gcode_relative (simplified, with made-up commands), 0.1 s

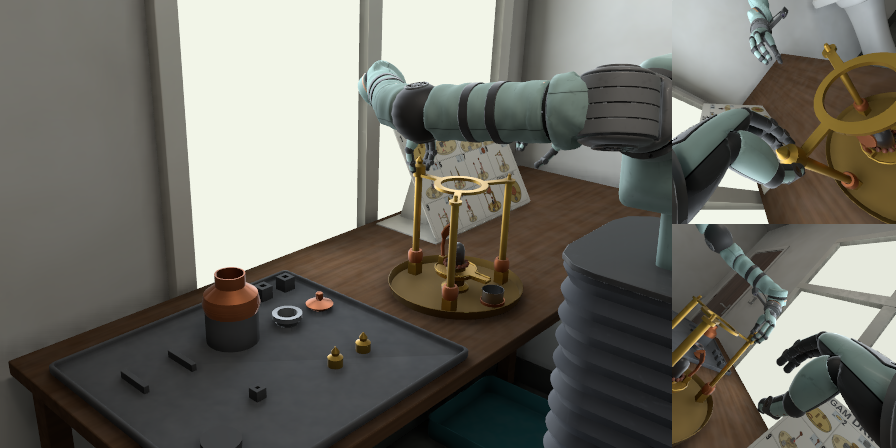R 441 -250 241, 34 62 -71, 47 55 69, 44, tips 12 11 105, 20 68 106, 6 67 105. L 552 -2 245, 0 0 -100, 11 99 0, 20, tips 14 -23 104, 20 -56 105, 5 -55 105. Base. Camera -377 1195 698, 65 -67 -36, -72 -70 0

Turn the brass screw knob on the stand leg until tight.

T1 G91 G1 X0.1 Y-0.5 Z-0.1
T2 G91 G1 X0.3 Y-0.1 Z0.3 A0.0 B-0.1 C-0.4 S20.9
T2 M100 (thumb) 0.2 2.3 0.1
T2 M100 (index) 0.0 -1.7 0.1
T2 M100 (middle) 0.0 -1.0 0.0
